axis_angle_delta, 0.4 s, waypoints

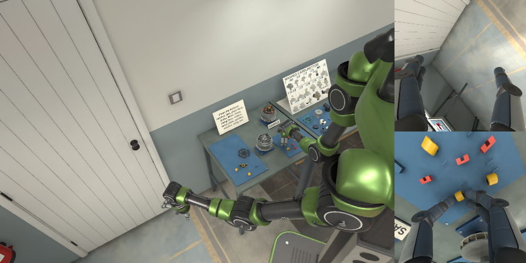R 330 -576 850, 0 0 -100, -26 97 0, 19, tips 0 -19 146, 12 18 147, -12 17 147. L 727 220 1018, 48 0 -88, -88 0 -48, 126, tips 0 75 145, 12 -74 147, -12 -74 147. Base. Camera 211 614 2184, 40 -58 -71, -89 -43 -15

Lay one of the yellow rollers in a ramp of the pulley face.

right position: 0.0 0.0 0.0; rotation: 0.37 -0.93 0.07 0.2; gripper: 0.9; thumb: 0.0 0.5 0.0; index: 0.0 -0.5 0.0; middle: 0.0 -0.5 0.0
left position: 0.0 0.1 0.0; rotation: -0.46 -0.89 0.00 0.1
base: 0.0 0.0 0.0
